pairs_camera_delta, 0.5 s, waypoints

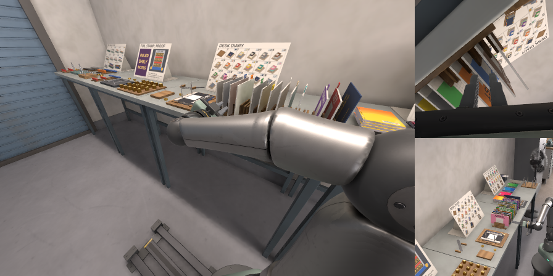R 57 -118 525, 57 -45 69, -69 -72 10, 16. Base. Head -9 34. Camera 256, 0 -83 -56

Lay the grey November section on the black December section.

position x=+103 y=+30 z=-64 rotation rx=-18.1 ry=+15.3 rz=-22.1 | base forward=+0 left=+0 turn_left=+0.0
